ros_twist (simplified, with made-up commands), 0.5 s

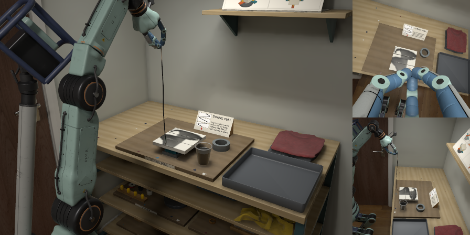R 425 2 1313, 63 1 -78, -19 -97 -17, 1, tips 0 -8 149, 8 4 149, -6 5 148. Base. Camera -489 -724 1489, 75 54 -37, 58 -82 -2

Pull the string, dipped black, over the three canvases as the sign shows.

twist: {linear: {x: 0.001, y: 0.000, z: 0.051}, angular: {x: 0.00, y: -0.48, z: 0.00}}
gripper: {position: 0.000}
thumb: {thumb_x: 0.000, thumb_y: 0.000, thumb_z: 0.000}
index: {index_x: 0.000, index_y: 0.000, index_z: 0.000}
middle: {middle_x: 0.000, middle_y: 0.000, middle_z: 0.000}
cmd_vel: {linear: {x: 0.000, y: 0.000}, angular: {z: 0.000}}
